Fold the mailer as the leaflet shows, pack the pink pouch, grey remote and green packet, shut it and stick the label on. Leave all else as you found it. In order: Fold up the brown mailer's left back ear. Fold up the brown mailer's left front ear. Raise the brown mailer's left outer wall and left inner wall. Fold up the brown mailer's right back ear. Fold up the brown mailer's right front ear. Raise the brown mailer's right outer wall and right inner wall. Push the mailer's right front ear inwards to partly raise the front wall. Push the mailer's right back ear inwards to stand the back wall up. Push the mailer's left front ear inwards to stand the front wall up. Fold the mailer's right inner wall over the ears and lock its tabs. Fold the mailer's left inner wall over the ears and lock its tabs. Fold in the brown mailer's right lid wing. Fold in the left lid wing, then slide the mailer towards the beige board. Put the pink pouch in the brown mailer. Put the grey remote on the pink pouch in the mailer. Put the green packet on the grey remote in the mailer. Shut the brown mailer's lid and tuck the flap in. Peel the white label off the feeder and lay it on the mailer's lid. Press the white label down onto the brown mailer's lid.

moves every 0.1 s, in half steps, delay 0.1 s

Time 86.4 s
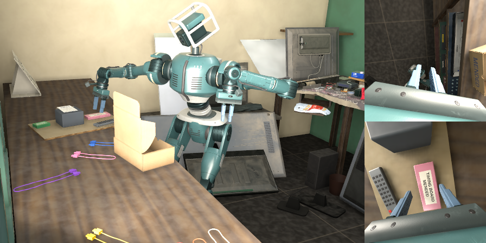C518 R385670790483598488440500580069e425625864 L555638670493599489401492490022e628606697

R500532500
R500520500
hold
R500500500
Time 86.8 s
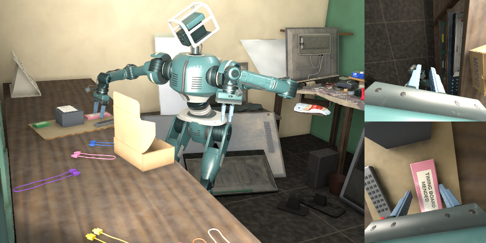C518 R385677790483598488440499580069e426626864 L555638670493599489401492490022e628605697

hold
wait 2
R500472500500500500508
R500442500e494498497
R501430502e492500493
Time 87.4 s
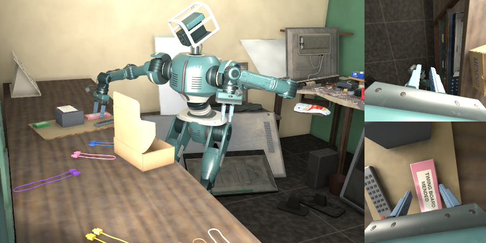C518 R385674790483598488440500580074e426625864 L555638670493599489401492490022e628605697

R500436500e489500492
R500460500
hold
hold
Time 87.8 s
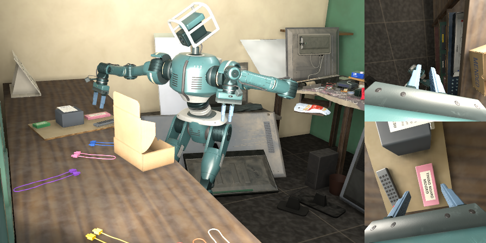C518 R385662790483598487440500580077e424625863 L555638670493599489401492490022e628606697

hold
hold
R498526505500502500492
R496552509500504500500
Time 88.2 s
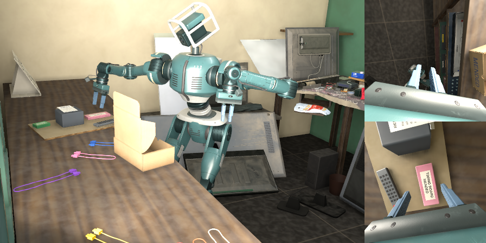C518 R385662790483598487440500580077e424625863 L555638670493599489401492490022e628606697

R496554509e516508509
R497542504
R498538501
R501534502
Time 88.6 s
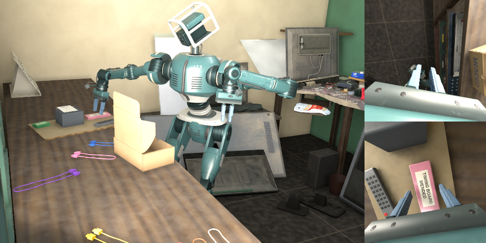C518 R384673792483598488441500581069e427626865 L555638670493599489401492490022e628605697

R501520502
R500506500
hold
hold
R500500500499500498497
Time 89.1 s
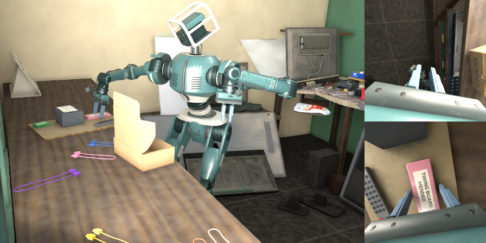C518 R384677792483598488441499581069e427626865 L555638670493599489401492490022e628605697

hold
R500500500500500500497
hold
R500500500500500500497
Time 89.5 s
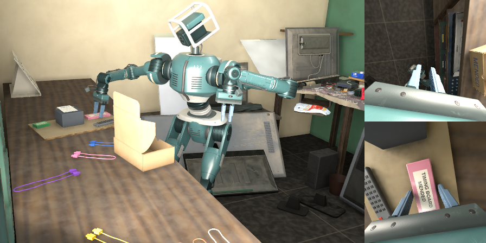C518 R384677792483598488441500581064e427626865 L555638670493599489401492490022e628605697

hold
R500500500500500500497
hold
R500500500500500500497
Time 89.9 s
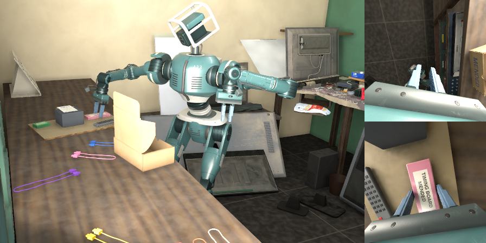C518 R384677792483598488441500581058e427626865 L555638670493599489401492490022e628605697

hold
R500500500500500500497
hold
R500500500500500500497
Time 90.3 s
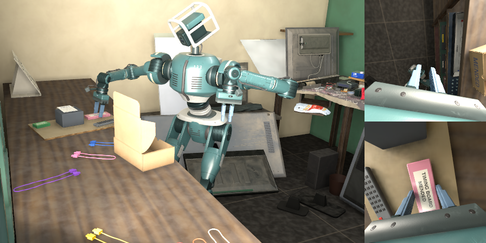C518 R384677792483598488441500581054e427626865 L555638670493599489401492490022e628605697

hold
R500500500500500500497
hold
R500500500500500500497
hold
R500484500500500500497
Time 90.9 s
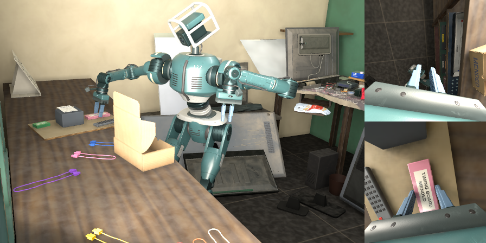C518 R384677792483598488441500581050e427626865 L555638670493599489401492490022e628605697

R500454500e496504497
R500420500e490500494
R502394499501500502497e480496488
R514394484501492502500e465486478
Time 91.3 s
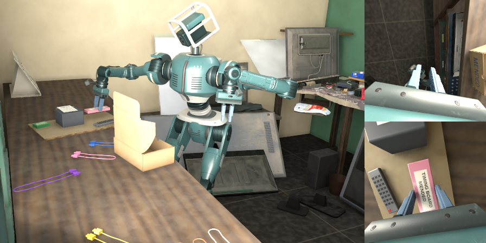C518 R384664792483598488441500581050e426626865 L555638670493599489401492490022e628606697

R535414456502476499500e452480469
R554446428502462499500e443470458
R567478410500454500500e441462450
R574500401500448500500e440454448
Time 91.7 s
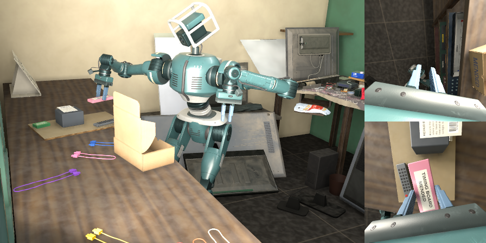C518 R393648780486598485426500567049e417622858 L555638670493599489401492490022e628606697

R579506401500448500500e438448435
R579506401500448500500e438442422
R578506399499448498500
R576506400501448497500
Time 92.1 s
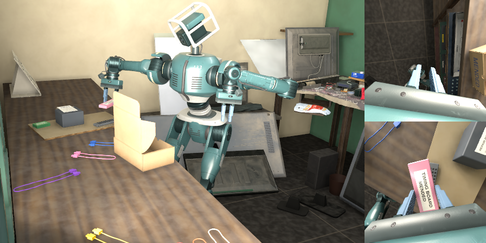C518 R409649758492598481406499535049e404610844 L555638670493599489401492490022e628606697

R576504400501448497500
R576504400499448498500
R578504399499448498500e482446369
R578506399499448498500e496450366
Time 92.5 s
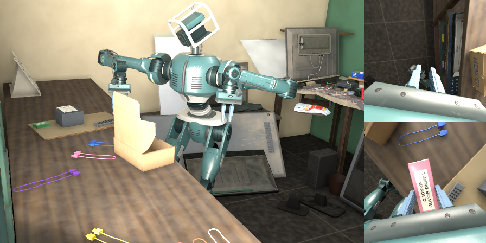C518 R425650737501598480400500497049e394596819 L555638670493599489401492490022e628606697

R575504399497448499500e509460368
R575504399497446499500e519474370
R576504400499448498500e529484371
R575504399499454498500e540492375
